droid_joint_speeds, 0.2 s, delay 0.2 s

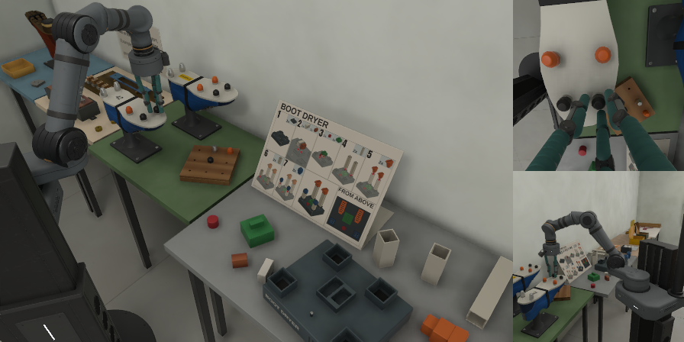R joints 80 -41 27 84 -24 82 46, 391 -400 248, -1 0 -100, 95 -31 -1, 30. Torso joints 809. Base. Camera -899 -469 992, 75 -16 -65, -24 -97 -4

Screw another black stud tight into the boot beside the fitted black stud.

[0.04, -0.07, 0.00, 0.00, 0.00, -0.01, -1.99, 0.77, 0.000, 0.000, 0.000, 0.00]
